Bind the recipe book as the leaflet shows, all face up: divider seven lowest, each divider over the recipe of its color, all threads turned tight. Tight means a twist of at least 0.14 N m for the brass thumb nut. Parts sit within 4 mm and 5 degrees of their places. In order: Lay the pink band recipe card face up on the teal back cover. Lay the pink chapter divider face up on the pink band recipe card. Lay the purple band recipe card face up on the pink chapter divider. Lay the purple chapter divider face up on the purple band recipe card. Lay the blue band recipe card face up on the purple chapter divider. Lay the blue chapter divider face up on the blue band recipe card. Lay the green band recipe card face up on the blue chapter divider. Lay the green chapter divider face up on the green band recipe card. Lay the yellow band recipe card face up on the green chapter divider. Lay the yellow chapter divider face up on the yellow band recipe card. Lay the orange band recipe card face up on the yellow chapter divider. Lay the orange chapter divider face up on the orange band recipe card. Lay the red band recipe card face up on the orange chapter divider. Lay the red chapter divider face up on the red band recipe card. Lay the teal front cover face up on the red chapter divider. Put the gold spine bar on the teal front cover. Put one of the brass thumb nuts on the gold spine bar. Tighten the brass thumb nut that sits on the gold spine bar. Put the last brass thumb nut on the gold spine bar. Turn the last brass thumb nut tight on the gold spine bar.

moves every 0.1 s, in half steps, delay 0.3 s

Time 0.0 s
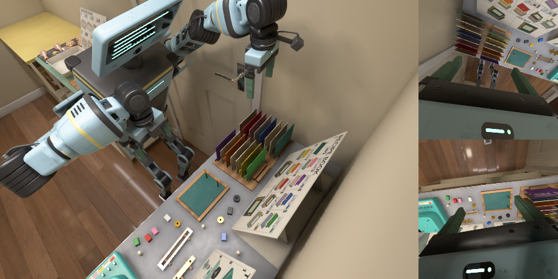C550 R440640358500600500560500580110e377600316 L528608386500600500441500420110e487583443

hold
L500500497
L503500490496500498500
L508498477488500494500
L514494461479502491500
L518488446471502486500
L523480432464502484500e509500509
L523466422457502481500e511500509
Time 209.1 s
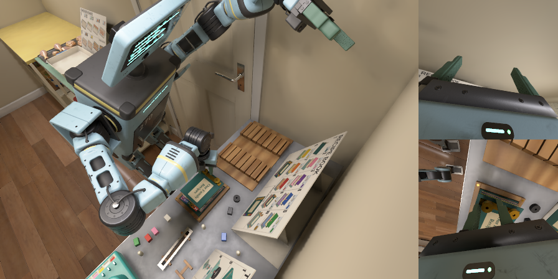C550 R474692361500600500600500491036e427634301 L559560351544534417436447444110e496582449

R500500503500390500500
R500500500500390500500
R500500500500390500500
R498500501501390502500e500492500
R498500501500390500500
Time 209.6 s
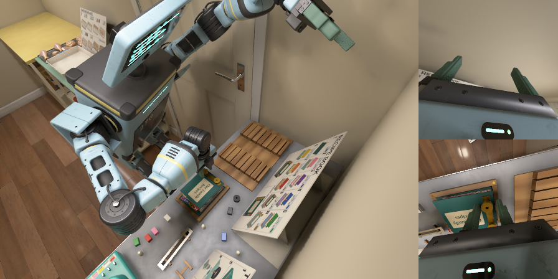C550 R474692361500600499559500581036e427633301 L559560351544534417436447444110e496582448

R500500500500394500500
R500500500500422500500
R501500502500454500464
R500500500500478500500
R500500500
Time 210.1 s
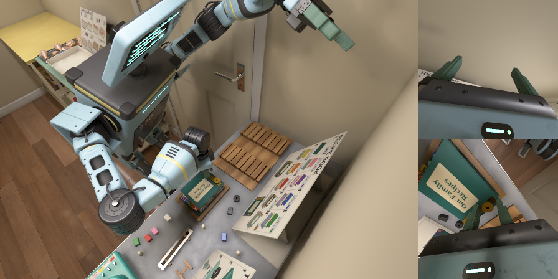C550 R474692361500600499464501593036e427633301 L559560351544534417436447444110e496582449

hold
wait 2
R500500500500546500500
R500500500500592500500e500500500
R500500500500610500500
R500500500500610500500
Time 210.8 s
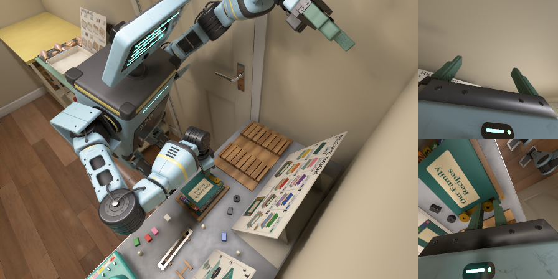C550 R474692362500600499451501587022e427633301 L559560351544534417436447444110e496582449

R500500500500610500500e500500500
R500500500500610500500
R501500502500610500500
R501500502500610500500
R500500500500610500500e500500500
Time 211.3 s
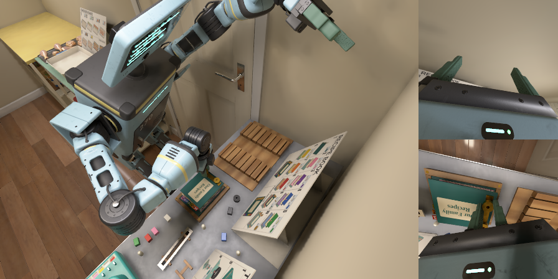C550 R474692361500600499543501590022e427633301 L559560350544534417436447444110e496582449

R500500500500610500500
R500500500500610500500
R500500500500610500500
R502500499500610500500e501498502
R502500499500612500500
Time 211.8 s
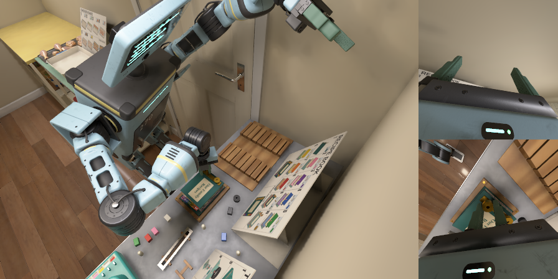C550 R474692361500600500600500509022e427634301 L559560351544534417436447444110e496582448

R502500499500612500500
R502500499500610500500
R502500499500610500500
R502500499500610500500e500500500
R502500499500610500500
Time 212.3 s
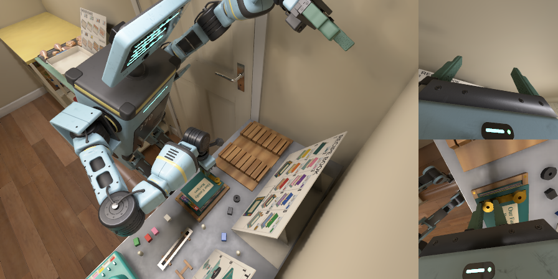C550 R474692361500600500559500419022e426635300 L559560351544534417436447444110e496582448

R502500499500612500500
R502500499500612500500
R502500499500610500500e500502500
R500500500500610500500
R499500498500610500500
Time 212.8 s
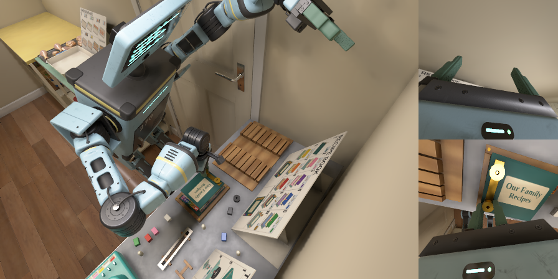C550 R474692362501600500461500408022e426637300 L559560351544534417436447444110e496582448

R499500498500610500500
R500500500500606500500e501500502
R500500500500578500500
R500500500500546500514
R500500500500522500500
